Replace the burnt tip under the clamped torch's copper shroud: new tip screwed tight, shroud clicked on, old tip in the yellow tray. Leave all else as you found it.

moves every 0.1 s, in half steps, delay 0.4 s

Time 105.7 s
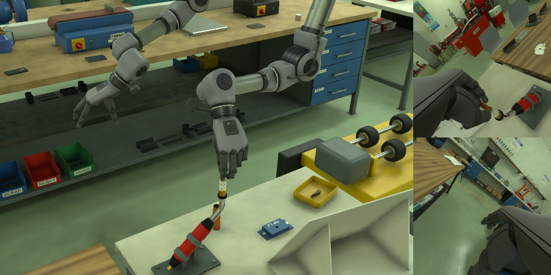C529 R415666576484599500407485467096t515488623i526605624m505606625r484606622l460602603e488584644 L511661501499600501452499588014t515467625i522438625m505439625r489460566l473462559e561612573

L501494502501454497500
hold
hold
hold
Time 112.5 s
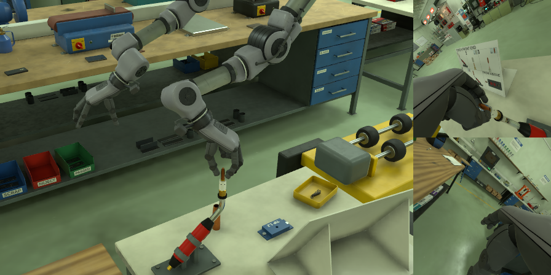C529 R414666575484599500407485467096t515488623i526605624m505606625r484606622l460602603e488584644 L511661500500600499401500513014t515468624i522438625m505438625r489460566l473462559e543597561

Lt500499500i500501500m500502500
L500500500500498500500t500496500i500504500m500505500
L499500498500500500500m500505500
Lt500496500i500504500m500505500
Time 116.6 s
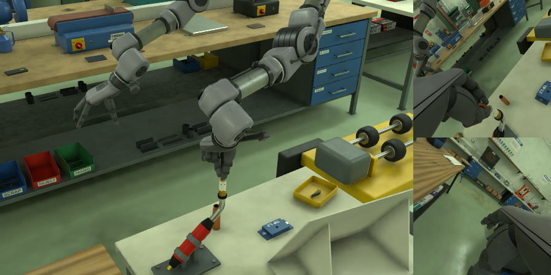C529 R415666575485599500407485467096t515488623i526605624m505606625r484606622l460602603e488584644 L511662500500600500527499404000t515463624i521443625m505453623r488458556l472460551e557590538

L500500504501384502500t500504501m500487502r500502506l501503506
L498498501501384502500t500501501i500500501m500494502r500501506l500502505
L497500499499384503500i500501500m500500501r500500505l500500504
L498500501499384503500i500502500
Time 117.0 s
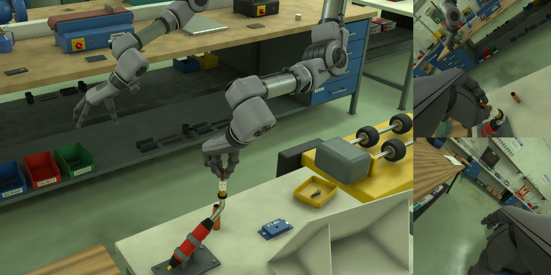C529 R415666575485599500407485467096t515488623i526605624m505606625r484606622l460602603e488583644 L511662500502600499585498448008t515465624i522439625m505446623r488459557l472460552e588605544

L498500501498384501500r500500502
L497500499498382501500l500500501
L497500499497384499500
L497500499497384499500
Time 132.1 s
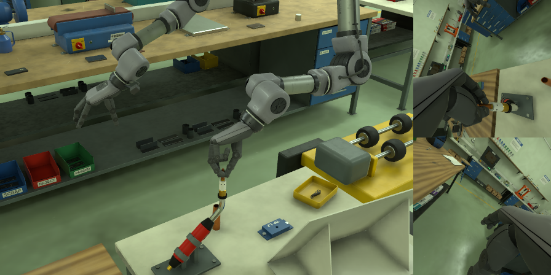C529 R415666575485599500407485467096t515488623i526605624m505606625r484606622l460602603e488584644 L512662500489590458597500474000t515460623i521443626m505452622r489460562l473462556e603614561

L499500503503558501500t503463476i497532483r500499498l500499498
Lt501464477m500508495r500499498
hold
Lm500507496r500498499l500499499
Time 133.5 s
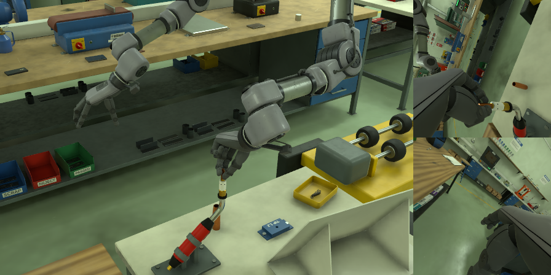C529 R415666575485599500407485467096t515488623i526605624m505606625r484606622l460602603e488584644 L511662500458590489525500403000t520461623i522439626m505455622r488458557l473461552e586601540

L496436514505486488500t497514501i501491500m500484502r500501506l500500504
L493448538508468477500t499508501m500493502l500500503
L486476562512450473500m500499501r500500503
L485526577516436475500i500499500
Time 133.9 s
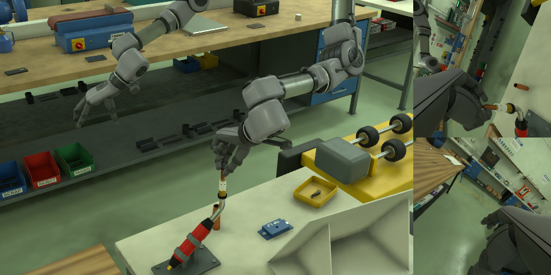C529 R415666576485599500407485467096t515488623i526605624m505606625r484606622l460602603e488584644 L511656500459590489525500403021t517471623i522433625m505436623r488459560l473462556e589601538

L489570575518426479500t500499500
L489598563516424484500t500499500
L490612544514430488500
L494620531513436491500
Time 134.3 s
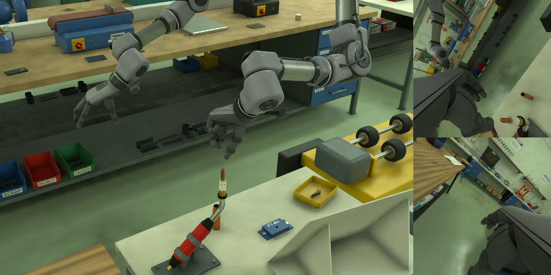C529 R414666575485599500407485467096t515488623i526605624m505606625r484606622l460602603e488584644 L510648510478597487552500414041t515481624i523426626m505425625r489460565l473462559e594606545

L498622522511440494500
L500610512508450498500
L499596507506458499500
L499574503504468500500
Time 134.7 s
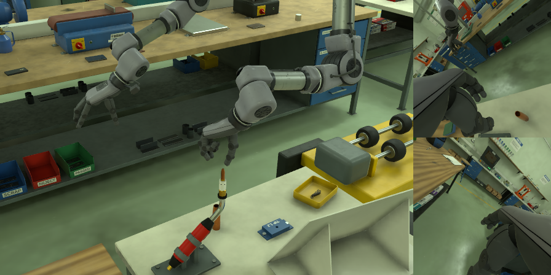C529 R415666576485599500407485467096t515488623i526605624m505606625r484606622l460602603e488584644 L508670522496600492589500455040t515481624i523425626m505425625r489460566l473462559e593616564

L500556500503478501500
L501540497500488500500
L502526499
hold
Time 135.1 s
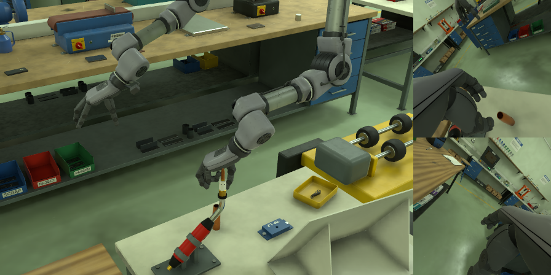C529 R415666576485599500407485467096t515488623i526605624m505606625r484606622l460602603e488584644 L508690525500600499599500486040t515481624i523425626m505425625r489460566l473462559e590618571

L500504500500500500500
hold
hold
L500522500
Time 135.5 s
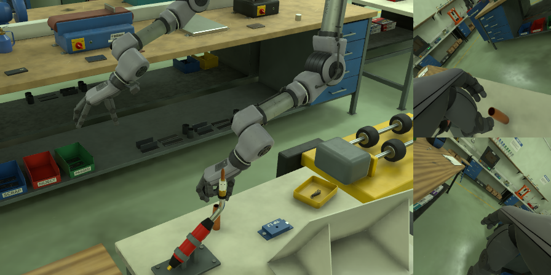C529 R415666575484599500407485467096t515488623i526605624m505606625r484606622l460602603e488584644 L508700526500600500600500497040t515481624i523425626m505425625r489460566l473462559e586618572

L500544500
L499554503
L499554503
L498544501
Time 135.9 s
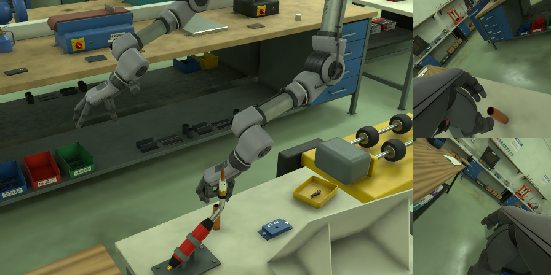C529 R415666575485599500407485467096t515488623i526605624m505606625r484606622l460602603e488584644 L508701525500600500600500497040t515481624i523425626m505425625r489460566l473462559e585618572

L499530498
L502514499
hold
L501502502
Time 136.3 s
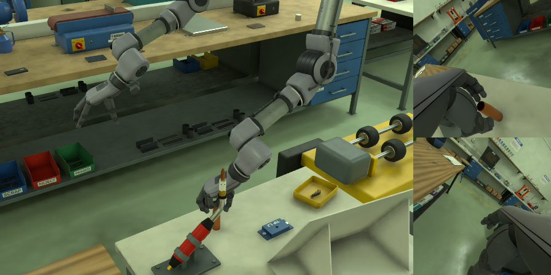C529 R415666576484599500407485467096t515488623i526605624m505606625r484606622l460602603e488584644 L508711526500600500600500497040t515481624i523425626m505425625r489460566l473462559e578616569

hold
hold
L500498500500498500500t500499500i500502500m500501500
Lt500495500i499506500m500504500
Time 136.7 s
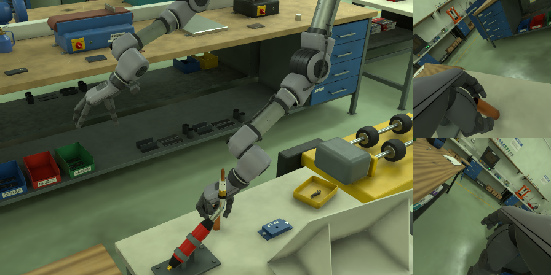C529 R415666576485599500407485467096t515488623i526605624m505606625r484606622l460602603e488584644 L508715526500600500600500497040t515481624i523425626m505425625r489460566l473462559e574615568

hold
L500500500500502500500t500496500i499506500m500504500
Lt500496500i499506500m500504500
Li499506500m500504500
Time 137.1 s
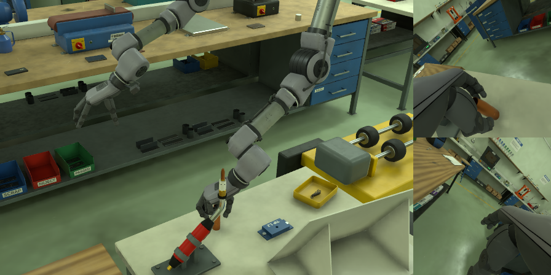C529 R415666575485599500407485467096t515488623i526605624m505606625r484606622l460602603e488584644 L508715526500600500600500498039t515480624i523426626m505426625r489460566l473462559e574615568

Lt500496500i499506499m500504500
Lt500496500i499506499m500504500
Lt500496500i499505500m500504500
Lt500501500i500499500m500504500
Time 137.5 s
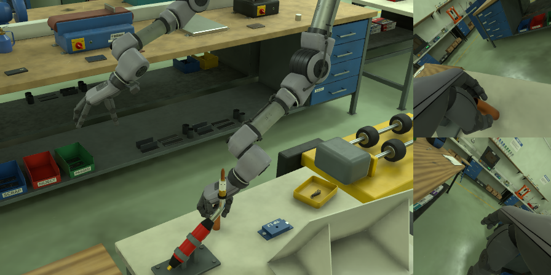C529 R415666575485599500407485467096t515488623i526605624m505606625r484606622l460602603e488584644 L508715526500600500600500497027t515475624i522434626m505431625r489460566l473462559e574615568

Li500499500m500504500
Lm500504501
Lm500505500
L500498500t500492499i500503499m500502499
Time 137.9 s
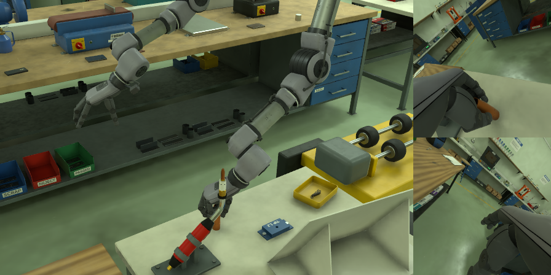C529 R415666576485599500407485467096t515488623i526605624m505606625r484606622l460602603e488584644 L508715526500600500600500497020t515472625i522439626m505436625r489460566l473462559e574615568

L500492500t501487497i500506498m500502497r500500497l500500497
L500484500m500502498
L499472498t501488497i499506499m500506498r500500497
L499466498t501487496i499508498m500507497r500500497l500500498
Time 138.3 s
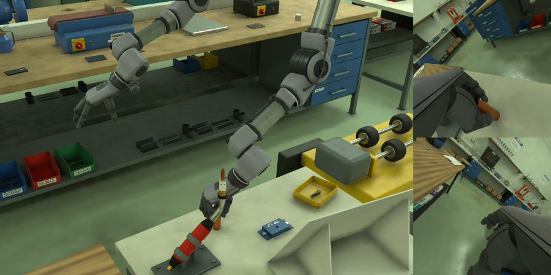C529 R415666575485599500407485467096t515488623i526605624m505606625r484606622l460602603e488584644 L508715526500600500600500497020t515474625i522438625m505440626r489460566l473462559e574615568

L500478500t501485496m500509497r500500497l500500498
Lt502482495i499510497m500509496r500500497l500500498
Lt502480494i499511496m500510496r500499497l500499498
L500500500t503478493i499512496m500511495l500499498
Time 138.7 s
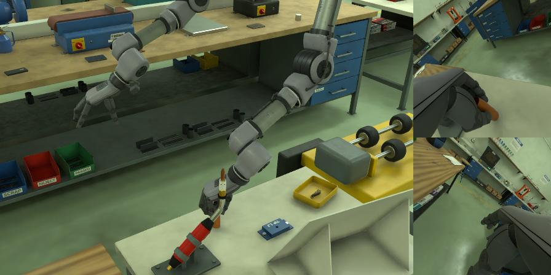C529 R415666576485599500407485467096t515488623i526605624m505606625r484606622l460602603e488584644 L508711526500600500600500497017t515470624i522439625m505439625r489460563l473462556e579617570

L500496500r500499498l500499498
L500476500r500499498l500499498
L499452498500498500500
L501430497
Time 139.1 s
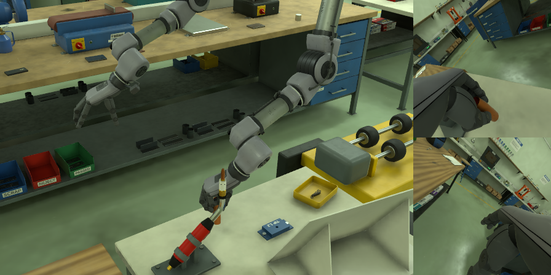C529 R415666576485599500407485467096t515488623i526605624m505606625r484606622l460602603e488584644 L508709526500600500600500497016t515470624i522440625m505439625r489460559l473462554e580617570

L501410497502496499500m500510495r500499499l500499499
L502394495503496501500
L500380491503496501500
L501378486503496501500
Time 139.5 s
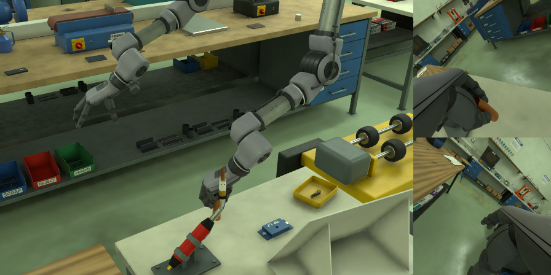C529 R415666576485599500407485467096t515488623i526605624m505606625r484606622l460602603e488584644 L508702526500600500600500498016t515470624i522440625m505440625r488458557l472460551e586618572

L502376483503494501500
L503378476503494501500
L501380470503492501500
L504382457503490501500
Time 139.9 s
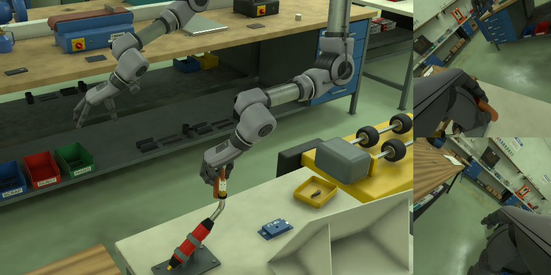C529 R415666576485599500407486467096t515488623i526605624m505606625r484606622l460602603e488584644 L508677524499600501600501501016t515470624i522440625m505440625r488457556l472460551e596618571

L507392446504490503500
L508420432505486502500
L508458427505484502500
L505494443504484503500
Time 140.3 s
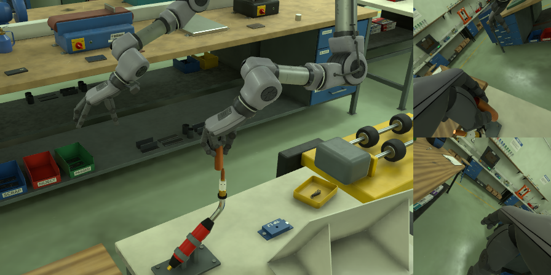C529 R415666575485599500407485467096t515488623i526605624m505606625r484606622l460602603e488584644 L509651519499600502600501507016t515470624i522440625m505440625r488457556l472460551e601613559

L505520463504486503500
L502530483502492504500
L501526493501496502500
L500514500
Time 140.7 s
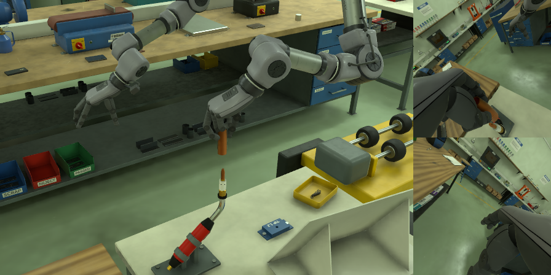C529 R415666575484599500407485467096t515488623i526605624m505606625r484606622l460602603e488584644 L510637506497600505599502516016t515470624i522440625m505440625r488457556l472460551e604606546

hold
hold
hold
L500520500
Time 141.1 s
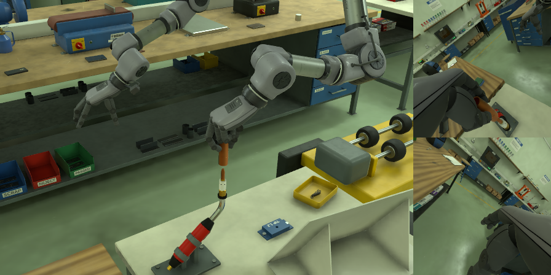C529 R415666576485599500407485467096t515488623i526605624m505606625r484606622l460602603e488584644 L511642501495600507597503523016t515470624i522440625m505440625r488457556l472460551e604606546

L499538498
L499542498
L499536498
L502530499
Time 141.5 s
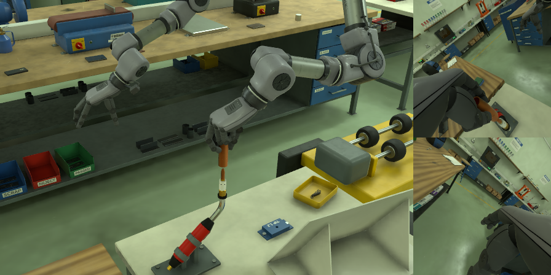C529 R415666575485599500407485467096t515488623i526605624m505606625r484606622l460602603e488584644 L511643501495600507597503523016t515470624i522440625m505440625r488457556l472460551e604606546

L500526500
L500520500
L499512498
L501506497i499512495m500509496
